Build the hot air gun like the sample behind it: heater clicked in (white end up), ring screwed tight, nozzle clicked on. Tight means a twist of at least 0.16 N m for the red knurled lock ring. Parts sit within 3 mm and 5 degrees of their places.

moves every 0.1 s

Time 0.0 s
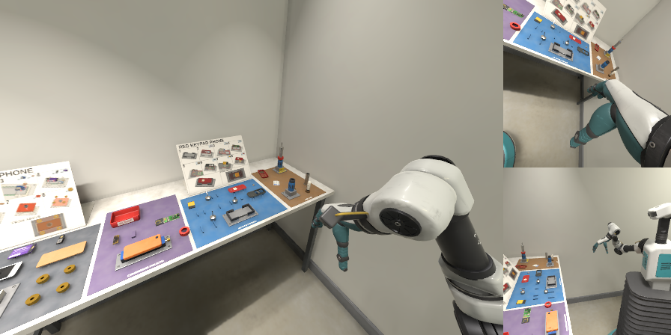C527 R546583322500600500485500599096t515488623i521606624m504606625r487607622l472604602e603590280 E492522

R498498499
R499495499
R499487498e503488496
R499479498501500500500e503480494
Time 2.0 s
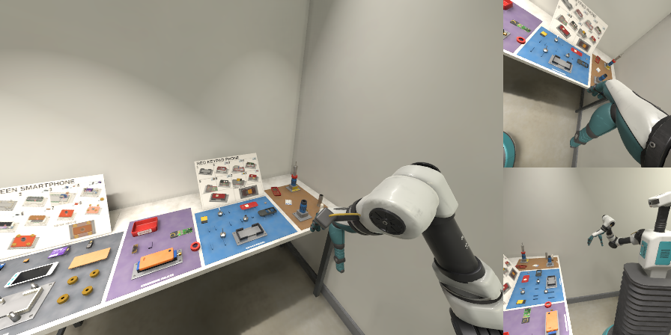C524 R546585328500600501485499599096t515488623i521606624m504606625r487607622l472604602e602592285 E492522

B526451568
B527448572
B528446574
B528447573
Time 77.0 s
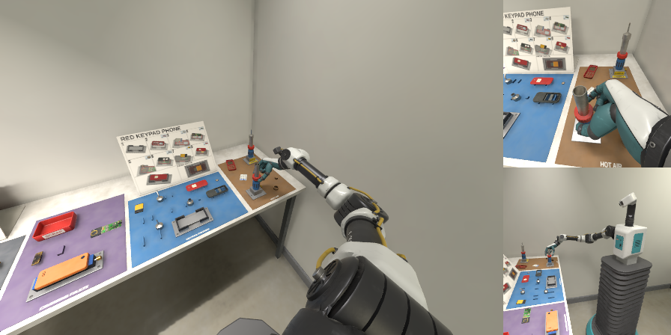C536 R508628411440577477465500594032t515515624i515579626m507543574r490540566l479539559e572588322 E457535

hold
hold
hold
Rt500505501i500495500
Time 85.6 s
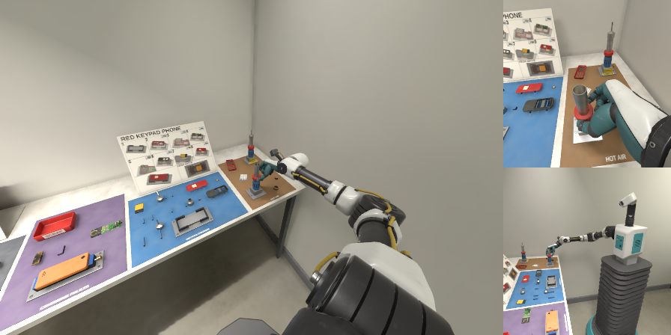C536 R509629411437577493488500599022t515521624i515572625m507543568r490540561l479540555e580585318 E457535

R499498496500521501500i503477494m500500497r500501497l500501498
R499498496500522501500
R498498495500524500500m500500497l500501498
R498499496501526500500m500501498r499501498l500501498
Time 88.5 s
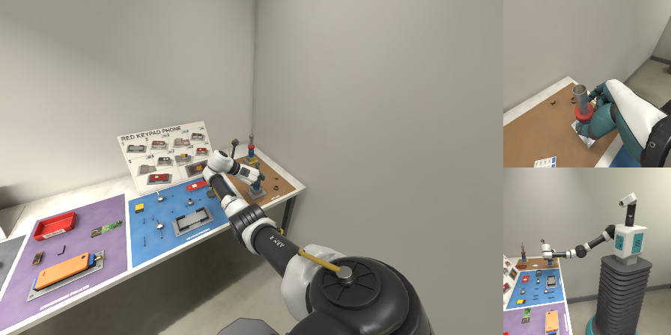C536 R507629410531576557588500452032t515514624i515579626m507543571r490541562l478540555e500600322 E457535

R501498498500494500500m500501504r500500503l500500502
R502498498500486500500r500500502
R503498498500477500500r500500502l500500502
R504498497500471500500r500500502
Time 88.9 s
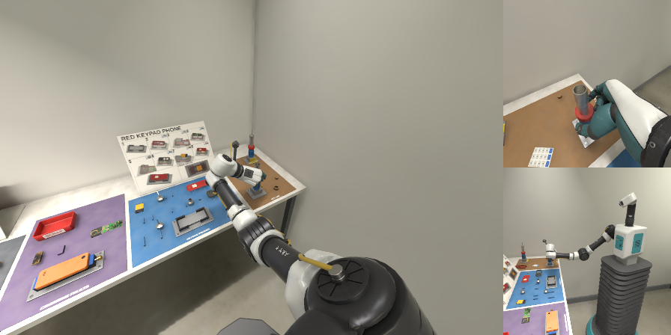C536 R508629410516576563597500476032t515514624i515579626m507544574r490541565l478540557e506609317 E457535

R505498498500467500500m500500501r500500502l500500502
R505498499500463500500
R505498500500460500500l501500501
R505497500500459500500
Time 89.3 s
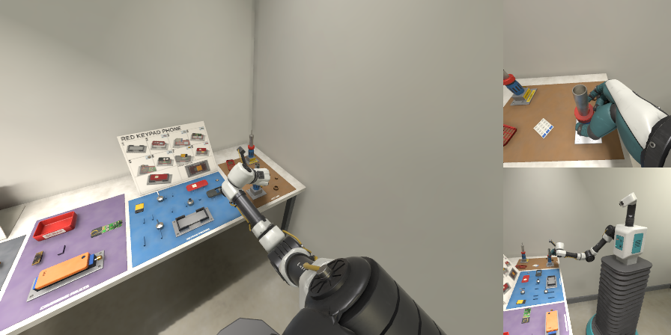C536 R509629410485577562597500524032t515514624i515579626m507544574r490541566l478540559e528621309 E457535

R504497501500459500500
R504497501500458500500l500499501
R503497502500458500500
R502498502500458501500
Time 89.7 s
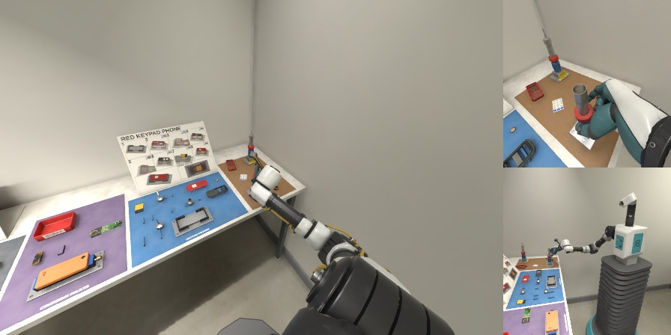C536 R509629411452577542565499576032t515514624i515579626m507544574r490541566l478539560e563613308 E457535

R502498503499461501500
R501497503499468501500
R501496504500473500500
R501497504500475500500
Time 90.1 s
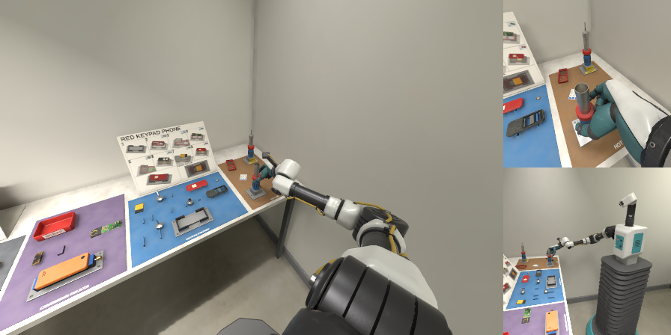C536 R508629411437577510515500599032t515514624i515579626m507544574r490541566l478539560e581591313 E457535

R502497504500478500500
R502497503500480500500
R501498502500480500500
R500498501500480500500
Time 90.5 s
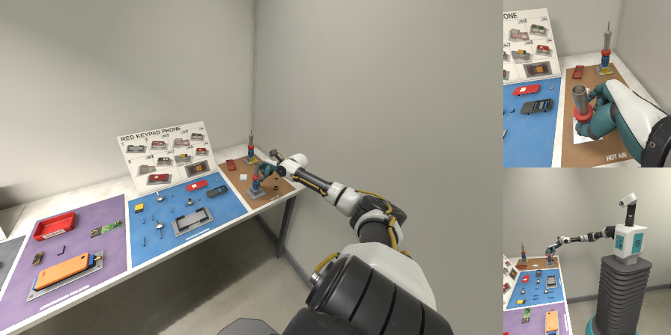C536 R509629412437577490485500599032t515514624i515579626m507544574r490541566l478539560e579586318 E457535

R498498500500481500500
R497498499500484500500
R498498498500490500500
R499498498
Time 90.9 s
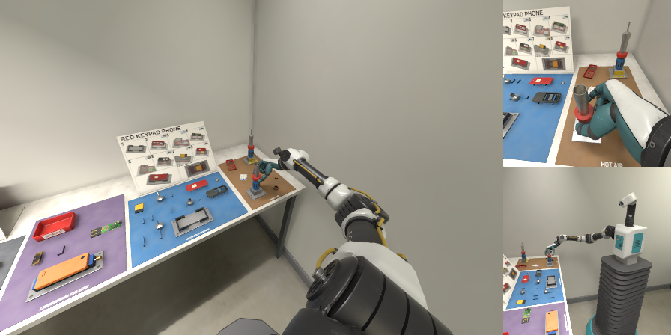C536 R508629411440577478466500594032t515514624i515579626m507544574r490541566l478539560e573589322 E457535

hold
hold
Rt500505501i500495500
hold
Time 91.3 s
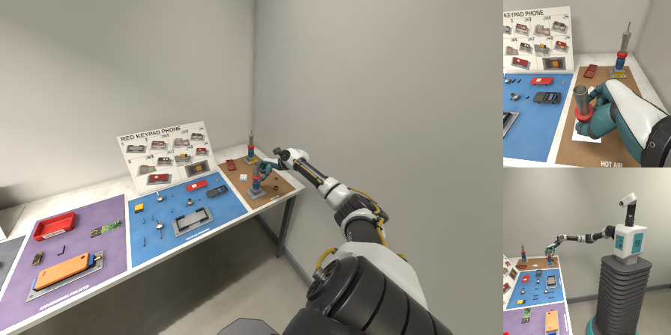C536 R508629411440577478466500594031t515515624i515579626m507544574r490541566l478539560e572589322 E457535

Rt500505500i500495500
Rt500505500i500495500
Rt500505500i500495500
Rt500501500i500498500
Rt501509498i501490498m500500498r500500498l501501499
Rt501518495i502482495m500500497r500500497l501500497
R500498498500501500500t502523494i503477494m500500497
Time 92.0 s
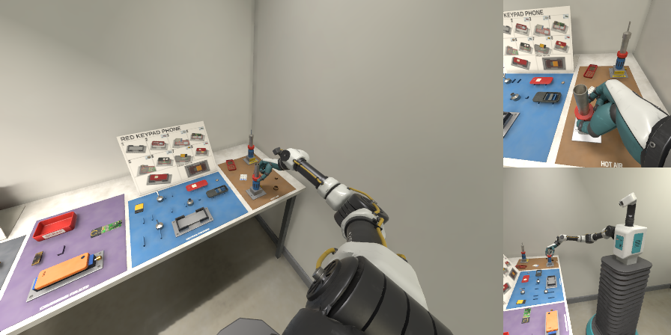C536 R508629411440577478466500594022t515521624i516572625m507544572r490541564l479539558e572589322 E457535

R501498498500507500500m500500497r500500497l501500497
R501498497500514500500t502523494i502477493m500500497r500500497l501500497
R501498496501519499500m500500497
R501498496501520500500m500500497r500500497l500500498
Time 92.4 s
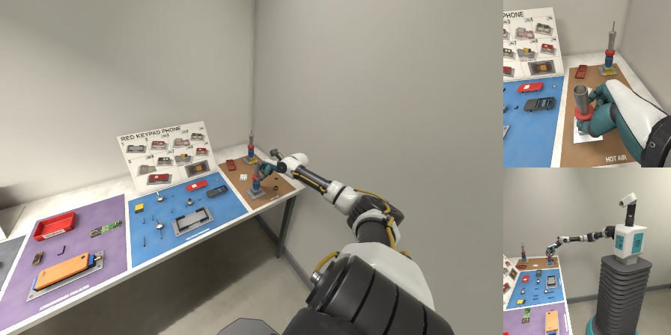C536 R508629411437577489483500599022t515521624i515572625m507544569r490540561l480539555e579586319 E457535

R500498496500521500500
R500498496500521500500m500500497r500500497l500500498
R500498495500523500500
R499499495500526501500i504478494m500500497r500501498l500501498
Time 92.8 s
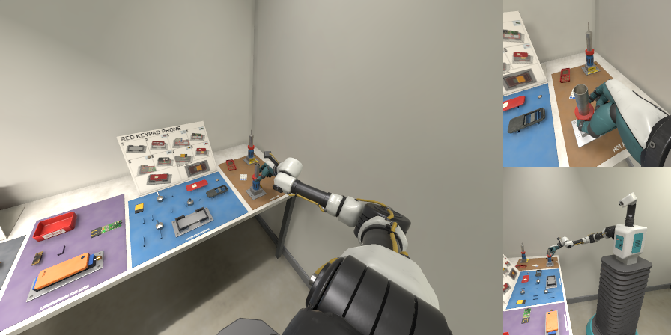C536 R508629411438577512519500598022t515521624i514572625m507544565r491540558l479539553e582589314 E457535

R499498495500528501500
R499498495500533500500
R498498496501538500500i502477493m500501498r499501499l500501499
R497498496501541500500
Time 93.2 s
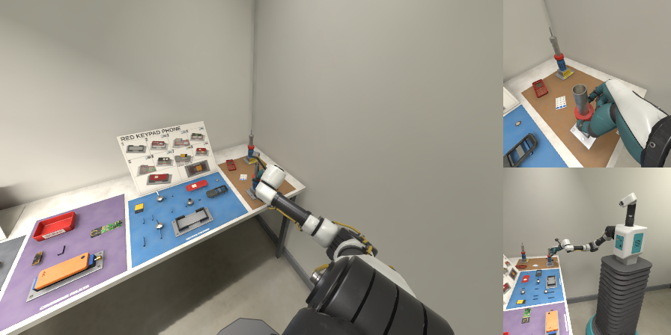C536 R508629411451576542565500576022t515521624i516572625m507545563r490542557l478541551e568609309 E457535

R496498496500542500500
R496498496500542499500t502524494i503478494r500501499l500501500
R496498497500542499500
R496499497500542499500
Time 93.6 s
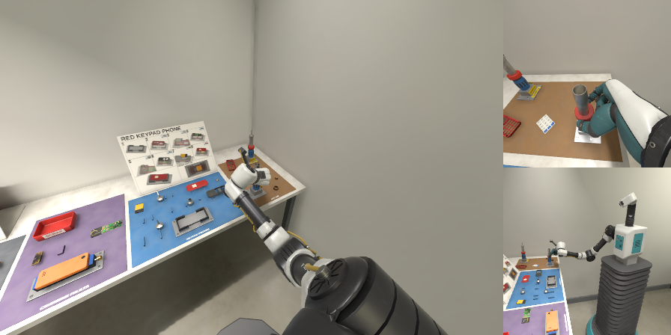C536 R508629410484577562597501524022t515521624i516572625m507545562r490542556l478542551e532622308 E457535

R496499498500542499500
R496498499500538499500
R496498500500534500500
R497498500500530500500
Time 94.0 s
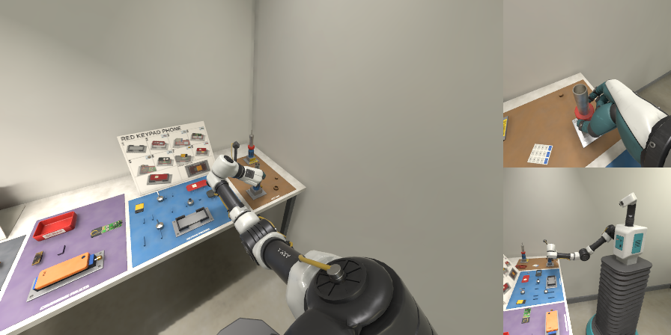C536 R508629410519577561595500470022t515522624i516572625m507545562r490542556l478542551e508611317 E457535

R498498500500524500500
R499498499500516500500
hold
hold
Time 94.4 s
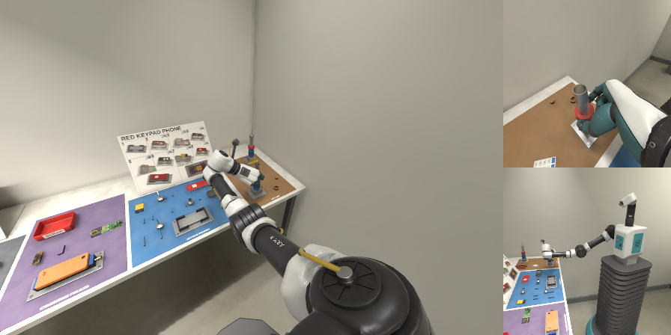C536 R508629410531577556588500452022t515522624i516572625m507545562r490542556l478542551e500600322 E457535

R500498498500500500500
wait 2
Rt502514497i501486497
Rt500502500i500497500
Rt500498500i500502500
Rt500496500i501504500
R500498499t500493500i500506500m500499502r500499501l500499501
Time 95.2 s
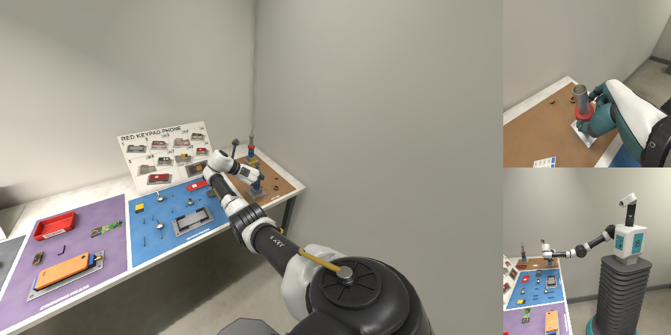C536 R507629410531577556588500452026t515519624i516575626m507545562r490542556l478542551e500600323 E457535

Ri500506500m500499506r500497503l500500503
Rt500497500i499503500r500498506l500499503
Rm500500506l501498506
R501498498501498500500i499499500m500500506r500500503
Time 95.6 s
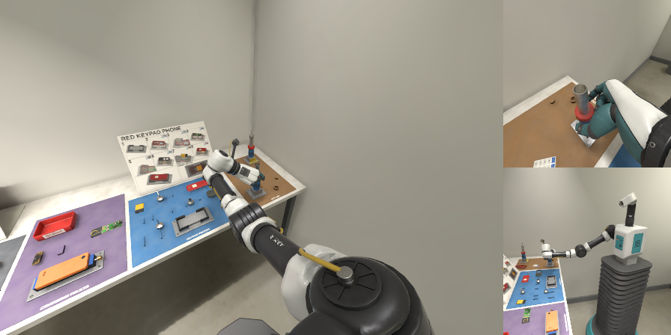C536 R507629410531577556588500452033t515514624i516580626m507544568r490540560l478541554e499600323 E457535

R502498498500491500500m500500505r500500502l500500503
R503498498500483500500r500500502l500500502
R504498498500476500500m500500502r500500502
R504498497500471500500r500500502
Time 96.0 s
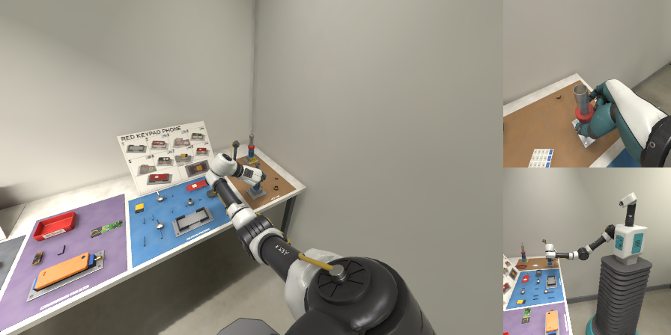C536 R508629410517577562596500473032t515514624i515579626m507544573r490540564l478539559e508610317 E457535

R504498498500466500500r500500502l501500501
R505498499501462500500
R505498500501459500500
R505498500500457500500
